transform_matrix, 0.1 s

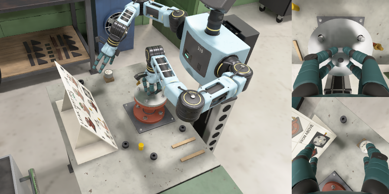R 474 -291 169, 39 -5 -92, -70 -67 -26, 112, tips 19 -66 131, 19 66 131, -19 66 131, -19 -66 131. L 328 -17 171, -1 -1 -100, 0 -100 1, 9, tips 19 12 128, 19 -13 129, -19 -18 130, -19 19 131. Base. Camera 817 791 1073, -35 -61 -71, -90 44 6
right matrix: 0.600 -0.698 0.392 0.474 -0.743 -0.667 -0.051 -0.291 0.297 -0.261 -0.919 0.169; gripper: 0.112; thumb: 0.019 -0.066 0.131; index: 0.019 0.066 0.131; middle: -0.019 0.066 0.131; ring: -0.019 -0.066 0.131
left matrix: 1.000 0.000 -0.009 0.328 0.000 -1.000 -0.006 -0.017 -0.009 0.006 -1.000 0.171; gripper: 0.009; thumb: 0.019 0.012 0.128; index: 0.019 -0.013 0.129; middle: -0.019 -0.018 0.130; ring: -0.019 0.019 0.131
base: 0.000 0.000 0.000

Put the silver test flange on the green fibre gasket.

right matrix: 0.578 -0.713 0.396 0.485 -0.760 -0.647 -0.056 -0.302 0.297 -0.269 -0.916 0.156; gripper: 0.094; thumb: 0.019 -0.053 0.132; index: 0.019 0.054 0.131; middle: -0.019 0.054 0.131; ring: -0.019 -0.054 0.131
left matrix: 1.000 -0.001 -0.008 0.327 -0.001 -1.000 -0.007 -0.017 -0.008 0.007 -1.000 0.172; gripper: 0.000; thumb: 0.018 0.012 0.127; index: 0.019 -0.007 0.126; middle: -0.019 -0.007 0.125; ring: -0.019 0.007 0.126
